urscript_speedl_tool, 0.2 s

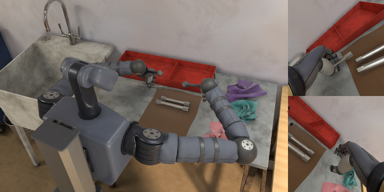R 239 1010 1069, 4 99 16, 24 -17 96, 45, tips 15 17 124, 21 77 126, 4 77 125, -13 77 121, -28 79 110. L -27 1060 1216, 0 100 -1, -36 -1 -93, 16, tips 15 -32 124, 21 -63 125, 4 -63 125, -12 -61 122, -28 -61 110. Base. Camera 1141, -4 68 73, 100 6 0

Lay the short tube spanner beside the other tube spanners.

speedl(in_tool([0.000, 0.000, 0.000, 0.00, 0.00, 0.00]), a=5) # right
rq_move(135) # right
set_thumb([0.000, 0.000, 0.000]) # right
set_index([0.000, 0.000, 0.000]) # right
set_middle([0.000, 0.000, 0.000]) # right
set_ring([0.000, 0.000, 0.000]) # right
set_little([0.000, 0.000, 0.000]) # right
speedl(in_tool([0.148, 0.031, 0.014, 0.00, -0.01, 0.03]), a=5) # left
rq_move(251) # left
set_thumb([0.000, 0.000, 0.000]) # left
set_index([0.000, 0.000, 0.000]) # left
set_middle([0.000, 0.000, 0.000]) # left
set_ring([0.000, 0.000, 0.000]) # left
set_little([0.000, 0.000, 0.000]) # left
set_base([0.000, 0.000, 0.00])
